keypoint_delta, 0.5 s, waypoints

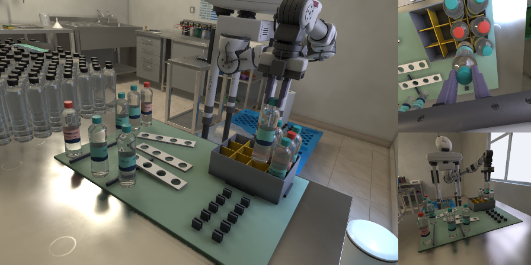R 226 209 680, 0 100 0, 83 0 -55, 25. Base. Camera 513, 5 43 90, 99 -11 0

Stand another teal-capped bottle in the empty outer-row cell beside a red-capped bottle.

R500544500520499487478499514 B500500500
